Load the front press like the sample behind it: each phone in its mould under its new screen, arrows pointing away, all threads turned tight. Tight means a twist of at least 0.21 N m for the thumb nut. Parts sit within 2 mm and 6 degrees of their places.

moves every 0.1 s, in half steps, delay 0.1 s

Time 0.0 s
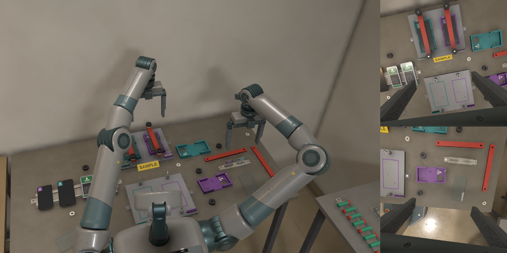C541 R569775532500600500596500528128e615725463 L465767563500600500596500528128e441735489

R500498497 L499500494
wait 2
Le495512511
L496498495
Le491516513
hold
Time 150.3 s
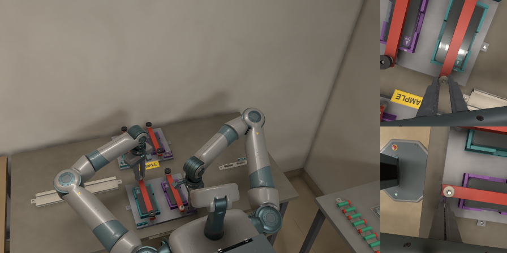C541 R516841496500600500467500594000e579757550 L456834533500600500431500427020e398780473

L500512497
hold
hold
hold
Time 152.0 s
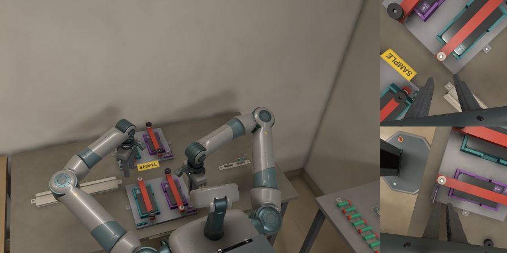C541 R518827506500600500449500586013e590755550 L441830539500600500478500403045e395776469

R524506632503448500500e567562516 L363510548502400501500
R524518632503448500500e560560513 L362514547500402503500
R525530631502450501500 L362518547500402503500
R524538629502450501500 L363522548500400503500
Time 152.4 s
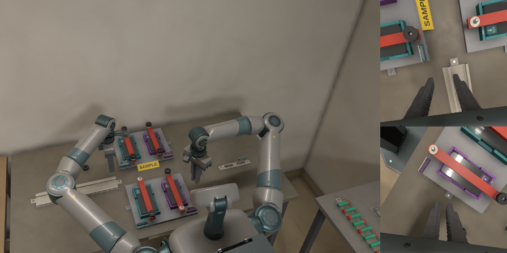C541 R521826527500600499426501568013e602765552 L418831547501600500535499406045e393777467

R525546628502450501500 L366526548500396503500
R521550623503448500500 L373530545500394503500e532514542
R519552604503450500500 L396530537502402501500
R514552581504454501500 L424532525500418503500
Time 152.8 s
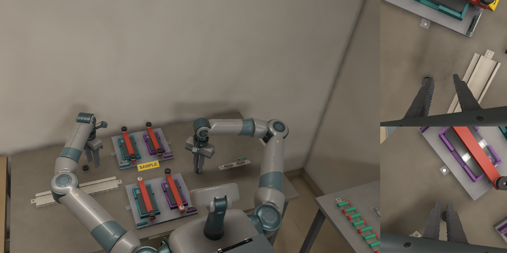C541 R525833548500600499410501544013e609775554 L396835555501600499581499442045e395780471

R510548549504468501500 L458532514500446503500
R504538522 L482530505
R503524507 L494520501
R500512500 L500510497502498501500
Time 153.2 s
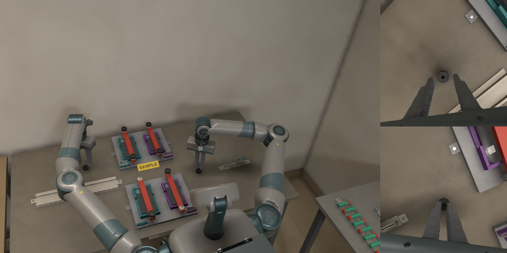C541 R527841559500600500403500524013e611782555 L386841559501600499597499475045e398782475

R501504498500500500500
hold
hold
R500498497500500500533 L501514498
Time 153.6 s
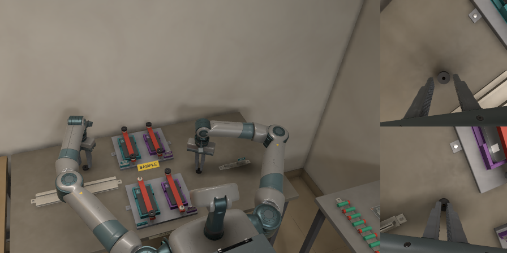C541 R527843559500600500403500524013e612783555 L386842559500600500597500476045e398783474

Re497496500 L501528498
L501534498
L501528498
L502516497
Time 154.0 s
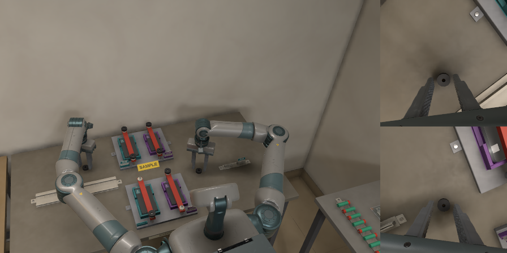C541 R527843559500600500403500524046e612782555 L386846559500600499597500476045e397785474

R501500498 L502508497
R500512500
R500526500
R500532500
